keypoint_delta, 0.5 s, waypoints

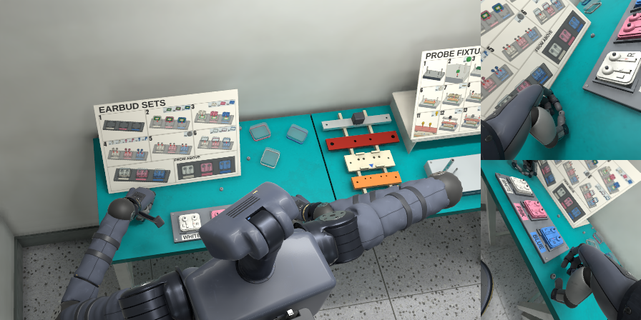R 265 1634 757, 0 100 0, -65 0 76, 13, tips 18 27 106, 17 66 108, 7 43 74, -10 40 66, -22 39 60. L -164 1662 788, 0 100 0, -33 0 -94, 1, tips 18 -34 106, 18 -57 107, 6 -43 71, -9 -40 63, -21 -39 57. Base. Camera 1659, 6 86 51, 100 -7 0

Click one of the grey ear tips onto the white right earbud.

Rt500500500i500500500m500500500r500500500l500500500 L500499499501500505498500496t500498499i500502499m500499497r499499497l501499497 B500500500
